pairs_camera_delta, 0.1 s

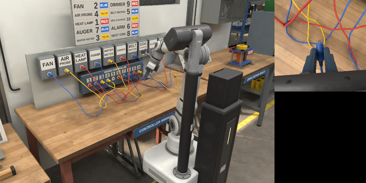R 49 -87 1528, -43 78 46, 24 -39 89, 14. Base. Camera 661, 1 -92 -40

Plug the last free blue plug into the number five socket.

position x=-31 y=-10 z=-10 rotation rx=-0.7 ry=+9.9 rz=+2.2 grip=-14
